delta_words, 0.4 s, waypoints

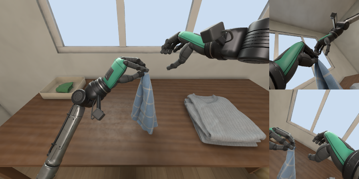R 115 142 379, -44 79 44, -18 -55 82, 52, tips 15 13 124, 21 81 125, 4 81 125, -12 81 121, -28 82 110. L 33 172 351, 89 18 42, -16 98 -8, 0, tips 14 -39 125, 22 -49 125, 5 -48 126, -13 -47 121, -28 -48 109. Base. Head 0 32. Camera 1368, 0 59 81, 100 0 0

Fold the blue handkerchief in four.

R right 0 tipaway 0 close 1t500500500i500499500m500500500r500500500l500500500 L right 0t502484494i498510496m500505497r500500500l500500500 B500500500
